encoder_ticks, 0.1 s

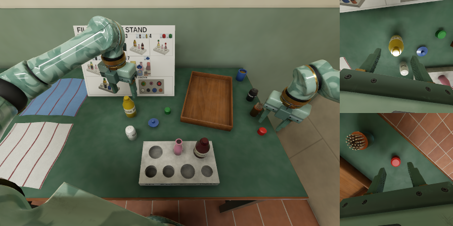R joints 93 34 -100 77 -119 91 -144, 568 -223 872, 0 0 -100, -33 -94 0, 51. L joints 63 53 -48 104 122 -134 91, 482 318 938, 0 0 -100, 1 -100 0, 70. Torso joints 304. Base. Head 19 52. Camera 151 25 1333, 58 20 -79, 33 -94 0
3103,2440,913,2929,694,3084,411,51,2762,2651,1497,3227,3431,523,3080,70,304,0,0,2048,2266,2638

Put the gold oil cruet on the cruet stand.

3101,2439,913,2928,694,3083,410,51,2711,2638,1527,3222,3384,537,3056,67,305,0,0,2048,2266,2638
